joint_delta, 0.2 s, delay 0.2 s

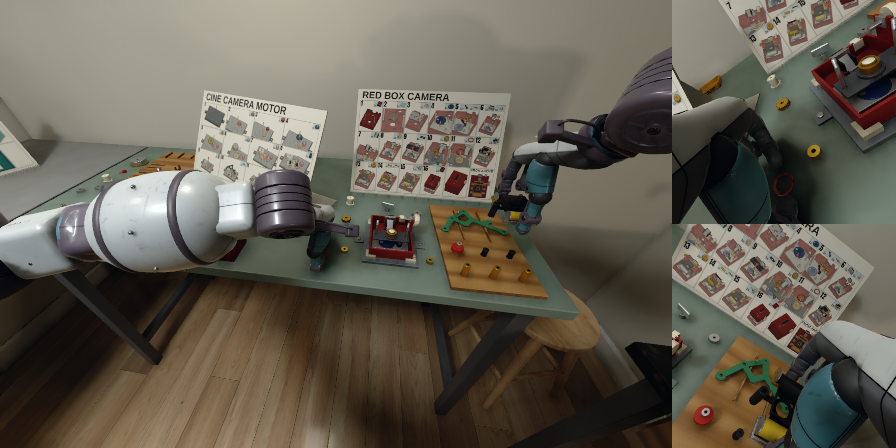R joints 133 66 -87 122 66 -76 58, 713 -272 137, 1 -1 -100, 100 -1 1, 56, tips 22 6 154, 22 110 155, 9 55 79. L joints 107 49 -76 130 41 -88 76, 669 107 0, 5 0 -100, -100 0 -5, 23, tips 24 -26 133, 26 -85 135, 9 -54 89. Torso joints 282. Base. Head 9 39. Camera 262 13 422, 77 12 -63, 15 -99 0

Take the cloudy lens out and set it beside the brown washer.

R501500500500501500500485t500513500i501487501m500500501 L534498519506544476494498t500497500i500500500m500500503 B500500500 E500500
